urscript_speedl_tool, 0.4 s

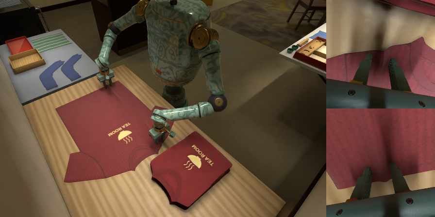R -406 935 1104, -1 100 0, -78 -1 -62, 33. L -17 935 622, -1 100 0, -78 -1 -63, 32. Base. Camera 949, 0 73 68, 100 0 0

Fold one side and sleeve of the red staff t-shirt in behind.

speedl(in_tool([0.002, 0.001, 0.000, 0.00, 0.00, -0.01]), a=5) # right
rq_move(191) # right
speedl(in_tool([0.000, 0.000, 0.000, 0.00, 0.00, 0.00]), a=5) # left
rq_move(193) # left
set_base([0.000, 0.000, 0.000])
